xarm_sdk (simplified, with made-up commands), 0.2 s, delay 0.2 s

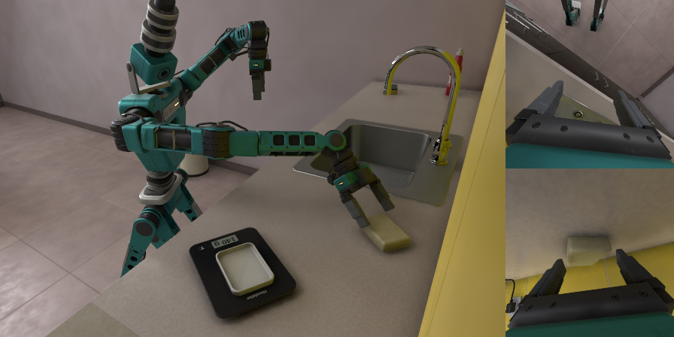R 742 -362 988, 52 -49 -69, 69 73 0, 94. L 395 109 1168, 0 0 -100, 0 100 0, 94. Camera 559 -1098 1508, -15 87 -47, 99 14 -5
right.set_servo_cartesian([741.8, -362.2, 987.8, 180.0, 46.0, 136.6])
right.set_gripper_position(850)
left.set_servo_cartesian([394.7, 109.5, 1167.9, -180.0, 0.0, -179.9])
left.set_gripper_position(850)

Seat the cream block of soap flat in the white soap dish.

right.set_servo_cartesian([741.8, -362.0, 972.1, 180.0, 46.0, 136.5])
left.set_servo_cartesian([394.6, 109.6, 1167.9, -180.0, 0.0, -179.9])
